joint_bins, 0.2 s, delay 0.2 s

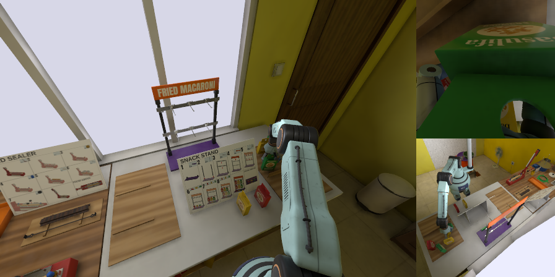R joints 36 68 56 -6 46 -68, 528 -436 819, 1 -16 -99, 81 59 -8, 72, tips 0 -47 147, 37 20 147, -37 20 147. Torso joints 318. Base. Camera 47 180 1578, 70 -26 -66, -35 -94 0

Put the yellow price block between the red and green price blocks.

128 127 129 128 129 128 100 128 128 128 128 128 128 128 128 128 128 128 128 128
